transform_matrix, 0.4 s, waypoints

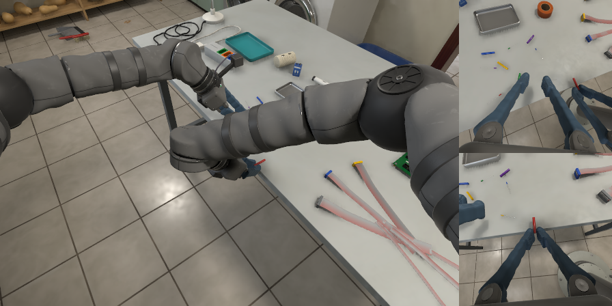R 528 62 16, 49 -41 -77, -64 -77 0, 5. L 652 111 65, 22 -56 -80, -93 -37 0, 29. Camera 112 14 584, 61 16 -77, 25 -97 -1
right matrix: 0.592 -0.638 0.493 0.528 -0.491 -0.770 -0.407 0.062 0.640 -0.001 -0.769 0.016; gripper: 0.005
left matrix: 0.292 -0.930 0.222 0.652 -0.739 -0.367 -0.565 0.111 0.607 0.001 -0.795 0.065; gripper: 0.029

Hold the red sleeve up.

right matrix: 0.820 -0.374 0.434 0.527 -0.303 -0.926 -0.226 0.027 0.487 0.053 -0.872 0.044; gripper: 0.000
left matrix: 0.717 -0.555 0.422 0.664 -0.476 -0.832 -0.286 0.125 0.510 0.004 -0.860 0.061; gripper: 0.026
